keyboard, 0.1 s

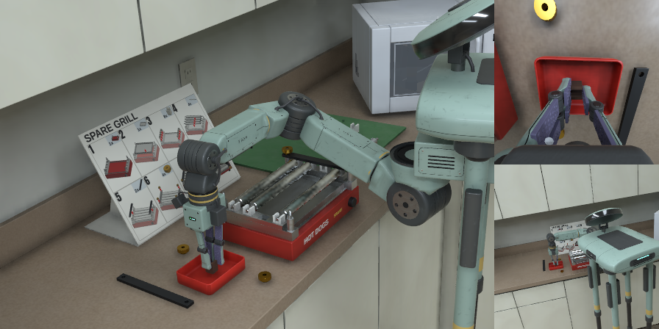R -143 849 1352, 0 100 0, -58 0 -81, 17. Base. Camera 894, -3 42 91, 100 7 0

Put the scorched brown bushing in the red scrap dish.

> f2 x17
